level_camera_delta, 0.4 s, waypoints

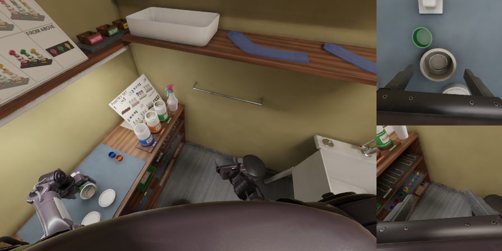R 200 664 261, -9 62 78, 99 0 12, 104. L -594 790 144, 0 100 0, 70 0 72, 100. Base. Head -7 53. Camera 1649, 0 80 60, 100 0 0

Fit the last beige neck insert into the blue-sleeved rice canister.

R500500499500500500500 L500530498500500500500 B500500500
